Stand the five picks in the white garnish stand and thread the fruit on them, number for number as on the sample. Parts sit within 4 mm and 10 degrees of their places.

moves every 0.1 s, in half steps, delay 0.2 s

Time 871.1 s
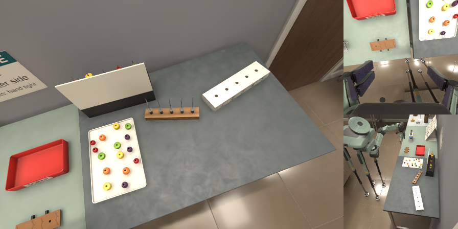C561 R399602236500600500598500518120e404579154

hold
B501499500
B502495501
B504490503
B507484505
B509479506
B511475508
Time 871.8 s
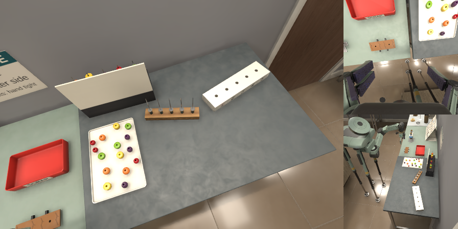C561 R400602237500600500598500518120e406579155

B513471509
B515467510
B517464510
B518461511
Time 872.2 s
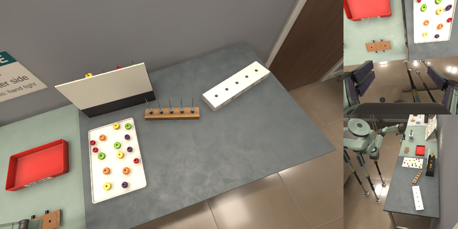C561 R407602241500600500598500520120e414579159

B519460512
B520457513
B520456514
B520455514
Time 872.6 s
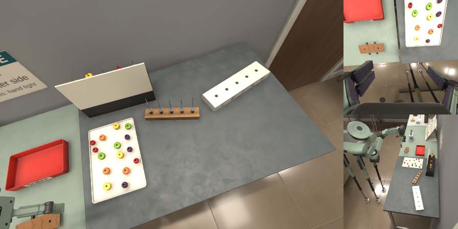C561 R417602248500600500597500524120e427579167

B520456513
B520456513
B519458512
B519459512
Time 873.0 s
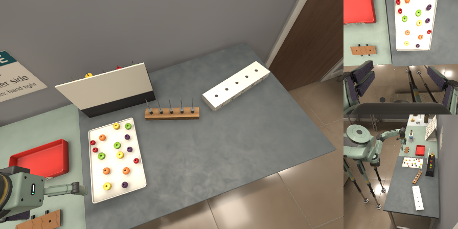C561 R429602257500600500596500527120e442579176

B518461512
B516465511
B514469510
B512473508
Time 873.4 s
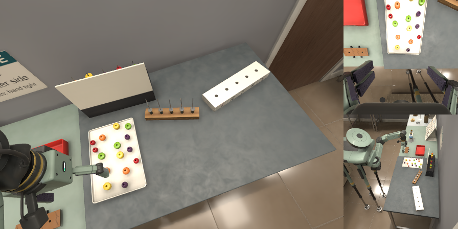C561 R439602265500600500595500531120e455579185

B510477507
B509480506
B507485504
B504491502
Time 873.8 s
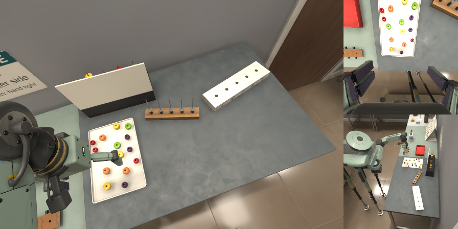C561 R446602271500600500594500533120e464579191

hold
hold
hold
hold
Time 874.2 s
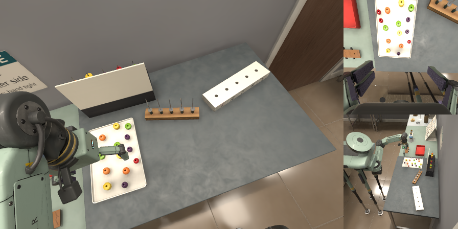C561 R449602274500600500594500534120e468579194

hold
R505494506500504500460e504488502
R516490516500510500460e505480509
R533494533500522500460e504476517
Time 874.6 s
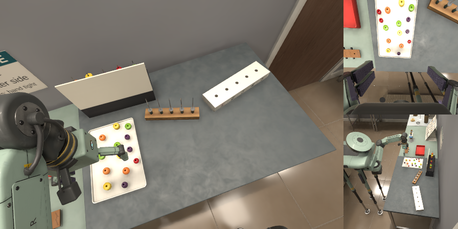C561 R449602273500600500594500534120e468579194

R545502548500532500460e497482531
R549506553500538500460e491492536
R549508550500538500460e486502540
R546508545500538500460e485506538
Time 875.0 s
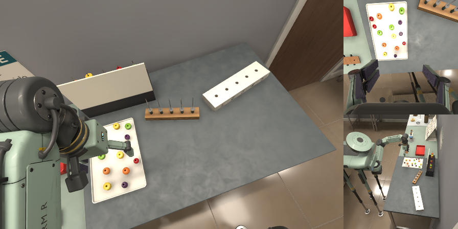C561 R455601280500600500598500520099e468575197

R541510544502540499460e485508538
R539510540502540499460
R538510539500538500466
R538508539500538500500
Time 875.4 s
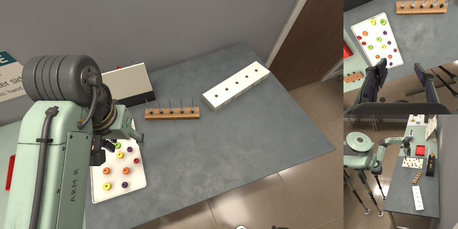C561 R464603290500600500600500492062e465575206

R538510539500540500500
R536510537500540500500e492508540
R535510536500538500500e494506539
R536508537502538499500e493508542
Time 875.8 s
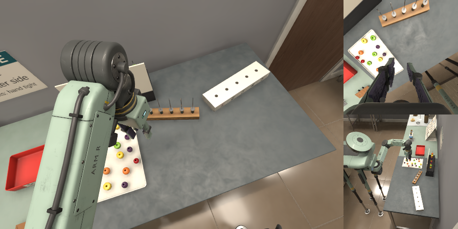C561 R472605298500600500593500464029e462578215

R536510537502540499500e496506542
R535510536500540500500e505486535
R535510536500538500500e508480532
R536508537500538500500e504492539
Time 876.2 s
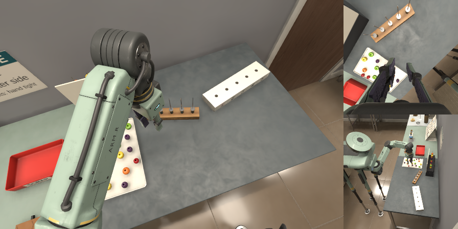C561 R480607306500600500579500439029e461579224

R535510539502540499500e500506547
R535510539502540499500
R536512537500538500500
R540512539500538500500
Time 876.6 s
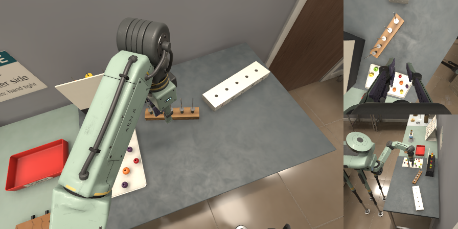C561 R487609313500600500559500419029e462577232

R540512542500538500500
R541512544500540500500e508508553
R543514545502540499500e512506555
R548516548502538499500e515508558
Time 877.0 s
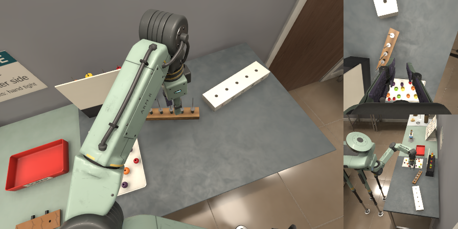C561 R495611322500600499534499406029e463580243

R549518550501536502500e517512561
R541520544501530502500e514512551
R527518527502520499500e508510532
R513512513
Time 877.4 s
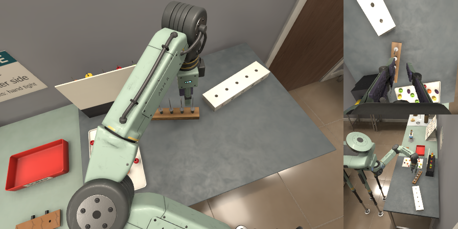C561 R505614332500600499506499400029e466582256

hold
hold
hold
hold
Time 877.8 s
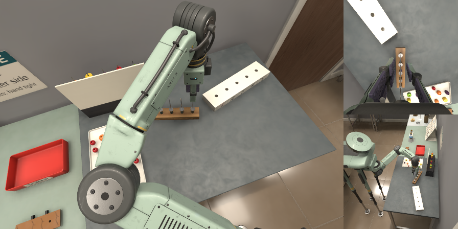C561 R509617336500600500497500400029e467583260

R500514500
R503534500
R503562500
R501584502e486538496
R500586500e488536495
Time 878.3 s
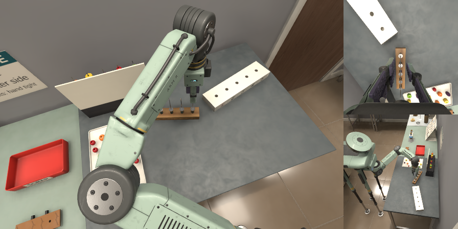C561 R509620335500600500497500400029e466585260

R500576500
R500554500
R500538500
R500520500
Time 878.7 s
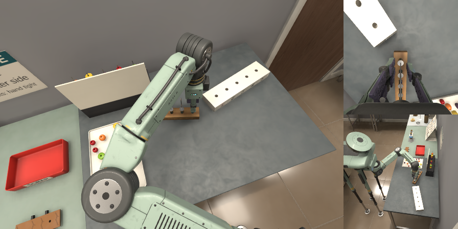C561 R509637336500600500498500400029e464593259

hold
hold
hold
R500500500500500500484
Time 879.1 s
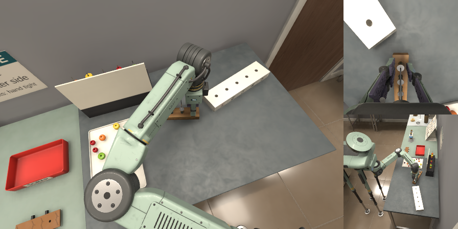C561 R509642336500600500498500400029e463596259

hold
hold
hold
hold
hold
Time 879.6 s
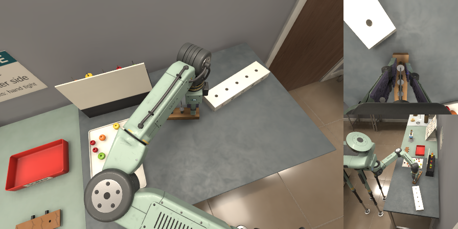C561 R509642336500600500498500400017e463596259

R500492500
R500478500
R505468503
R517468512500498500500e514472517
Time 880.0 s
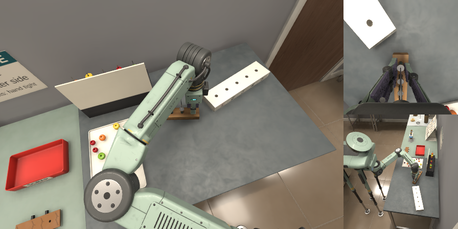C561 R509641336500600500498500400016e463596259

R540474526498492501500
R567480543498486501500
R583484553500482500500
R589488556503480500500e554482577
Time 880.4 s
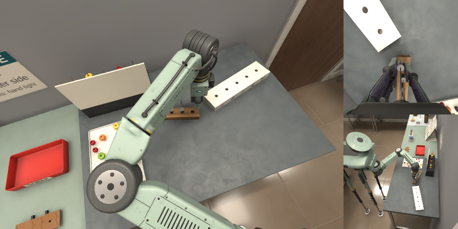C561 R515635339500600499501499400016e466591263

R591488559503478500500e561480577
R594490560503476500500e567480574
R595492561502474499500e573484572
R594492560502474499500e576486567
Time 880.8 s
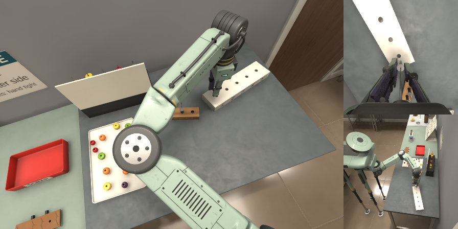C561 R533632351499600499516499401016e477587280

R594492560502474499500e582488564
R593492558503474500500
R591494559503474500500
R592498561502476499500
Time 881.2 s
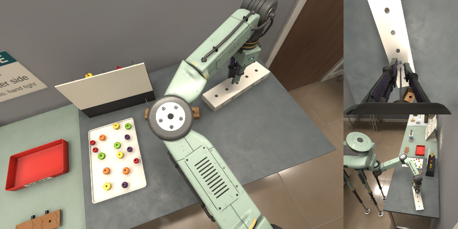C561 R553631364500600499535499406016e494584295

R591504559500478500500e602502548
R586508556501482502500e603502539
R571512545503486500500
R540522526503492500500
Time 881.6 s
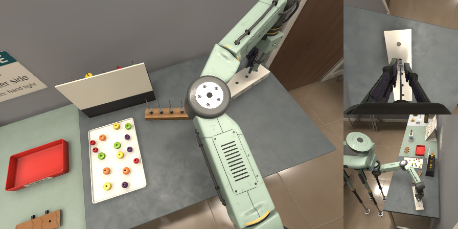C561 R572630376500600498550499413016e514585306

R516522513
R504510505502498499500
hold
hold
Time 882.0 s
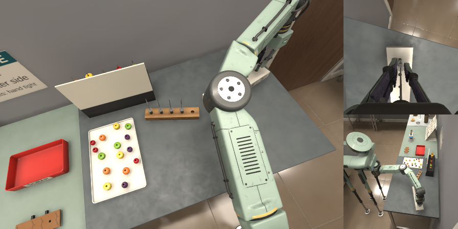C561 R580634381500600500554500416016e526587311

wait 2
R498504501
R498506504
R499510506
R501510502
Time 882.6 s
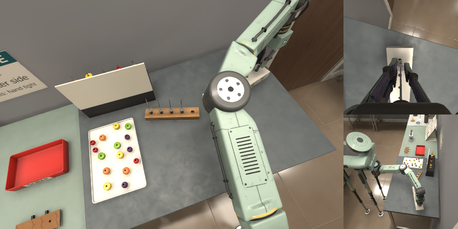C561 R580634381500600500555500416016e526587311

R500512500
R500512500
R500512500
R500512500
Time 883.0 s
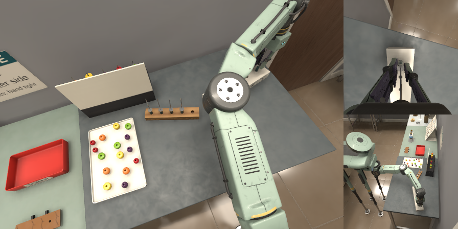C561 R580637382500600500555500416016e526589311

R500512500
R500512500
R500512500
R500512500
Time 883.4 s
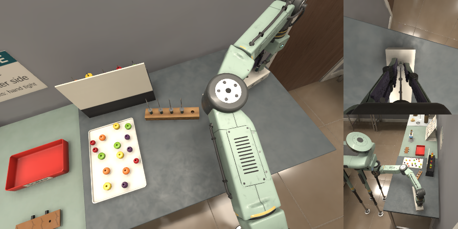C561 R580639382500600500555500416016e525590311

R500512500
R500508500
hold
R500500500
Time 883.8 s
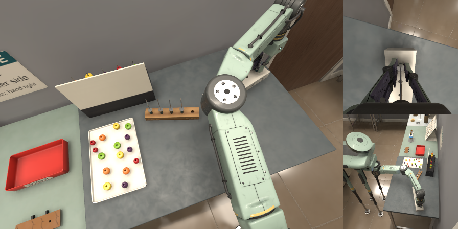C561 R580641382500600500555500416016e525591311

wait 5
R500500500500500500512
hold
hold
hold
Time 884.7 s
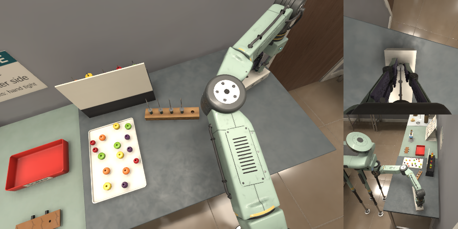C561 R580641382500600500555500416018e525591311

R499494498
R497482500
R486472493500502500500
R464468478500506500500
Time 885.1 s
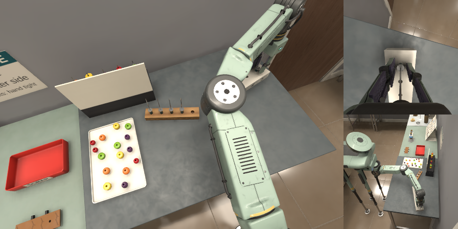C561 R580641382500600500555500416029e525591311

R436468464500510500500
R415466454500516500500e410478461
R404466447500520500500e405476452
R401468444500522500500e406480446
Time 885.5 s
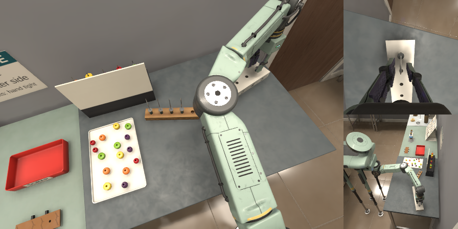C561 R573635378500600500551500414029e517588308

R401470444497522500500e413486442
R401470444497522500500e419490440
R401472444497524500500e425494438
R399472444498526501500e427496434
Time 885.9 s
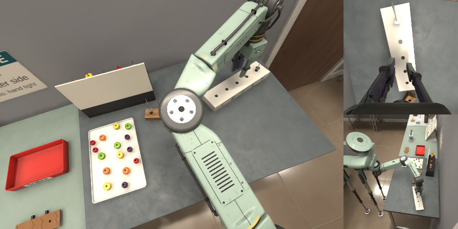C561 R553628367500600501538501408029e497584297

R401472444498524501500e434496433
R399472444497524500500e438498429
R401474444497524500500e445502431
R400476445498522501500e448506429
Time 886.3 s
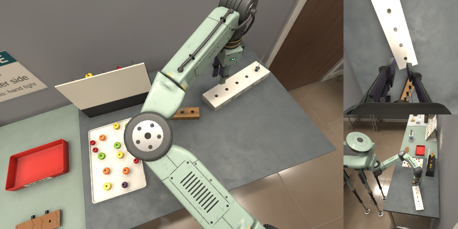C561 R532622355500600501522501402029e481583283

R399480444498520501500e455490421
R401486444497518500500e462480414
R416492453497514500500e471488431
R442506468498510501500e478504455
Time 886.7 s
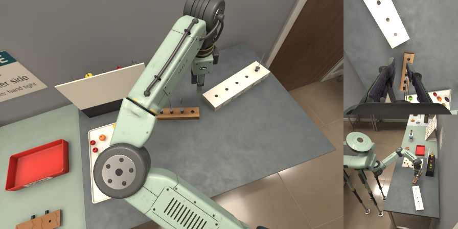C561 R512617343500600501506501400029e470583267

R469512484500506500500e486510477
R488510495
hold
hold
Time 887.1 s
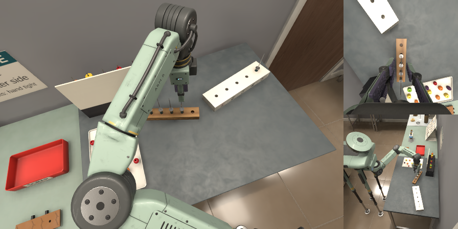C561 R499617336500600500498500400029e465583256

hold
hold
R502514499
R502532499
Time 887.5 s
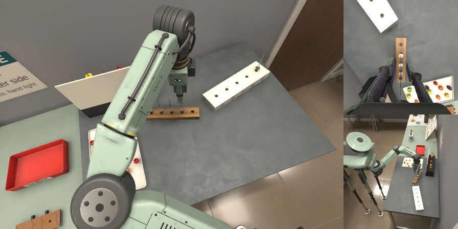C561 R498618336500600500498500400029e465583256

R500560500
R500580500e488534495
R500584500
R500572500
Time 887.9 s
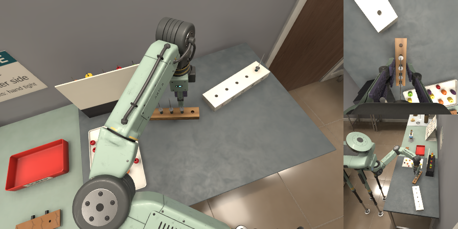C561 R499627336500600500498500400029e464587256

R500554500
R500538500
R500520500
hold
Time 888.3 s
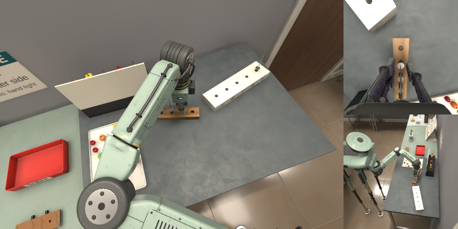C561 R499640336500600500498500400029e462594255

hold
hold
R500498500500500500484
hold
hold
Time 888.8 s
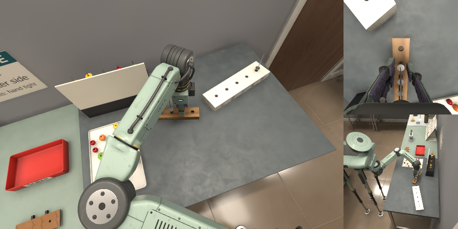C561 R499642336500600500498500400028e461595255

hold
hold
hold
R500494500
R500480500e504484502
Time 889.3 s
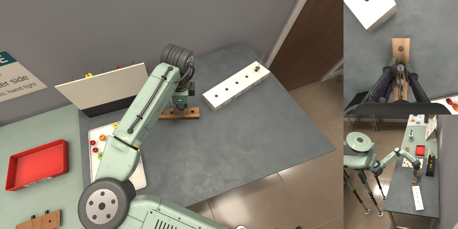C561 R499642336500600500498500400016e461595255

R507470502e507476505
R516468507500498500500
R537476519500492500500
R561480535500488500500
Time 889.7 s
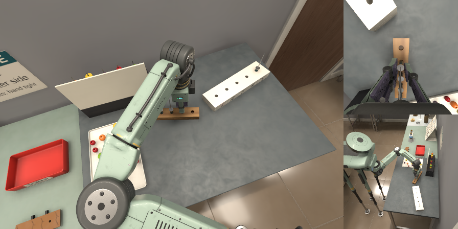C561 R499638336500600500498500400016e462593255

R581484544500484500500e538478567
R591486549500480500500e546476574
R592488551500476500500e550478573
R592490551500474500500e553484573
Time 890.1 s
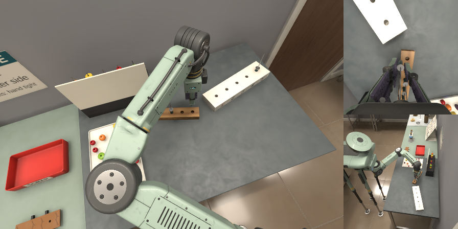C561 R510634342500600500506500400016e467589265

R593492550503474500500e556482568
R593492550503474500500e561486567
R593492550502474499500e568486566
R592494551502474499500e571490563
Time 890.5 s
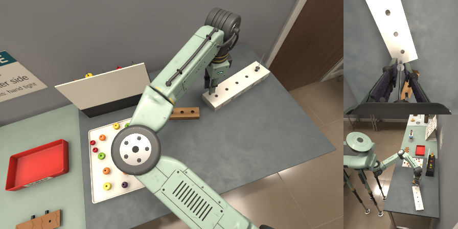C561 R530632353500600499524500403016e478585280

R589496551502474499500e573494559
R593496550500476500500e580498558
R592502551501478502500e583500553
R585508546503482500500e578506547
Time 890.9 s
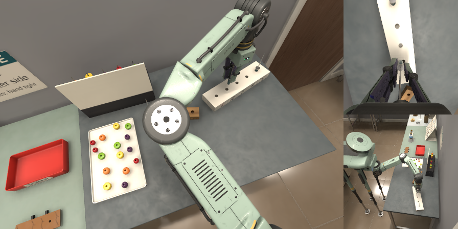C561 R549630363500600499542499409016e493583294

R565514537503488500500e561506533
R536520522502492499500
R515518508
hold
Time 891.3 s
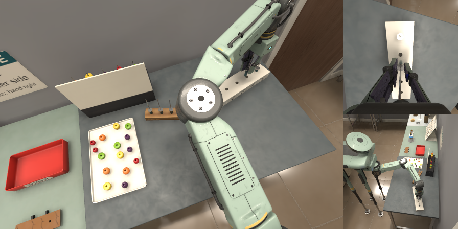C561 R566632373499600499553500415016e510583304

R500504500
R500500500
hold
hold
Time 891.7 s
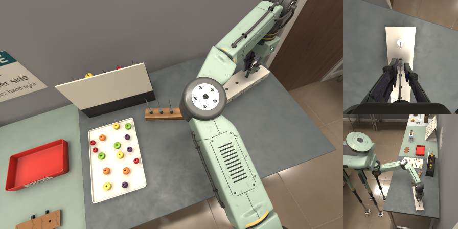C561 R568634374500600500555500416016e511585305

R500502500
R500506503
R500510503
R501512502
R500512500
R500512500
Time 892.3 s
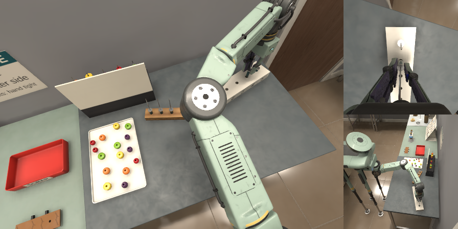C561 R568635374500600500555500416016e511585305

R500512500
R500512500
R500512500
R500512500
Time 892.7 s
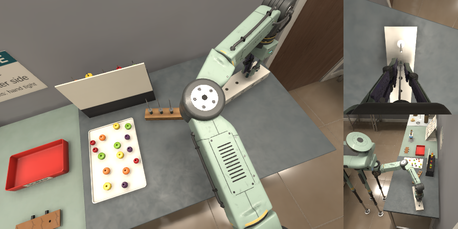C561 R569638374500600500555500416016e511587306

R500512500
R500512500
R500508500
R500504500
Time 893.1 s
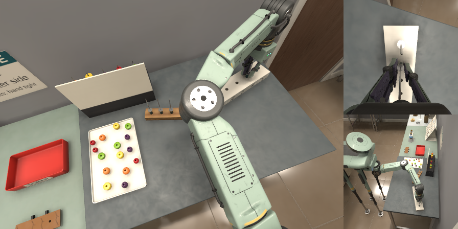C561 R569640375500600500555500416016e511588306

hold
hold
R500502500500500500512
hold
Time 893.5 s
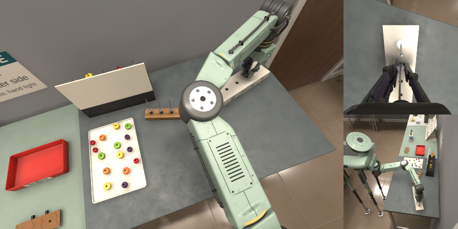C561 R569641374500600500555500416016e510589306

hold
hold
R500494500
R500482500
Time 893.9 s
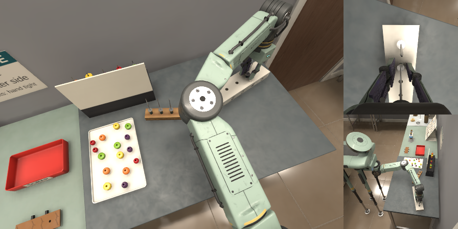C561 R568641374500600500555500416028e510589306

R488472495500502500500
R466468484500506500500e473478481
R439468470500510500500e448476465
R418468461500514500500e430480454
